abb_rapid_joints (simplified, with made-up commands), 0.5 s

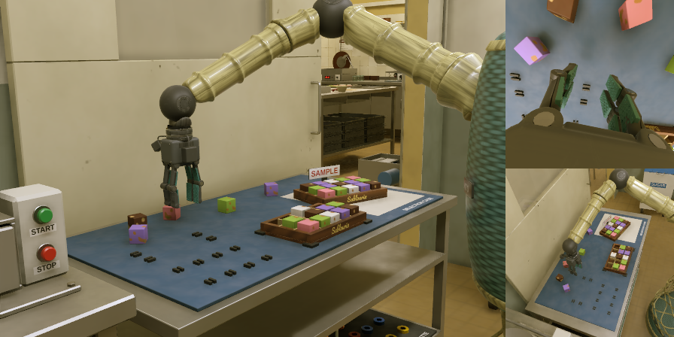R joints 125 34 38 93 -59 -63 78, 810 -258 96, -1 0 -100, -66 -76 0, 52. Torso joints 578. Camera 443 1023 427, 14 -97 -19, -99 -14 -2
MoveAbsJ [125.0,34.4,38.2,92.8,-59.0,-62.6,78.2], v10, fine, tool0;
g_MoveTo 52.5;
Set_torso [578.0];

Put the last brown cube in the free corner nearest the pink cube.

MoveAbsJ [116.0,27.6,41.5,72.0,-54.3,-66.7,70.1], v300, fine, tool0;
